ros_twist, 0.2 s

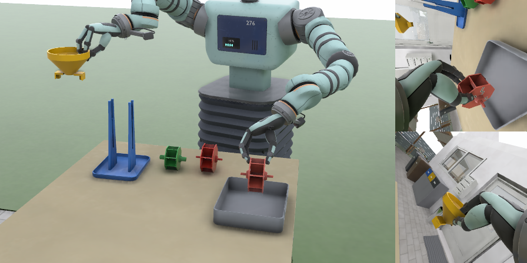R 767 -168 1141, 49 -27 -83, 71 -42 56, 0, tips 12 32 104, 18 41 105, 4 43 104. L 714 292 928, 57 16 -80, -28 96 0, 30, tips 13 -17 104, 18 -59 105, 3 -60 106. Base. Camera 1793 647 1366, -86 -41 -31, -44 90 3

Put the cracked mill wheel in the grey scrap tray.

right_twist: {linear: {x: 0.000, y: 0.000, z: 0.000}, angular: {x: 0.00, y: 0.00, z: 0.00}}
right_gripper: {position: 0.000}
right_thumb: {thumb_x: 0.000, thumb_y: 0.000, thumb_z: 0.000}
right_index: {index_x: 0.000, index_y: 0.000, index_z: 0.000}
right_middle: {middle_x: 0.000, middle_y: 0.000, middle_z: 0.000}
left_twist: {linear: {x: -0.003, y: -0.014, z: -0.108}, angular: {x: 0.04, y: -0.09, z: 0.00}}
left_gripper: {position: 0.015}
left_thumb: {thumb_x: 0.000, thumb_y: 0.000, thumb_z: 0.000}
left_index: {index_x: 0.000, index_y: 0.000, index_z: 0.000}
left_middle: {middle_x: 0.000, middle_y: 0.000, middle_z: 0.000}
cmd_vel: {linear: {x: 0.000, y: 0.000}, angular: {z: 0.00}}
